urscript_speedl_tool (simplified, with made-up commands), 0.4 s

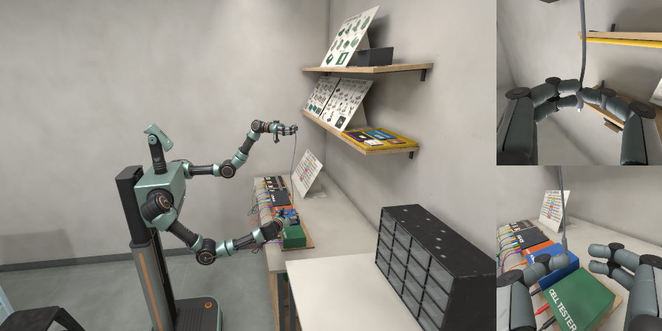R 175 763 1225, 57 14 81, 82 0 -57, 22, tips 0 -20 130, 12 19 130, -12 19 131. L 218 316 1293, 78 0 -63, 63 0 78, 3, tips 0 12 130, 12 -7 130, -12 -9 131. Base. Camera 1800, -3 35 93, 100 8 0

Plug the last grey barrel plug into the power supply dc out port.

right: speedl(in_tool([0.000, 0.000, 0.000, 0.00, 0.00, 0.00]), a=5)
right: rq_move(212)
right: set_thumb([0.000, 0.000, 0.000])
right: set_index([0.000, 0.000, 0.000])
right: set_middle([0.000, 0.000, 0.000])
left: speedl(in_tool([0.000, 0.000, 0.000, 0.00, 0.00, 0.00]), a=5)
left: rq_move(255)
left: set_thumb([0.000, 0.000, 0.000])
left: set_index([0.000, 0.000, 0.000])
left: set_middle([0.000, 0.000, 0.000])
set_base([0.000, 0.000, 0.000])
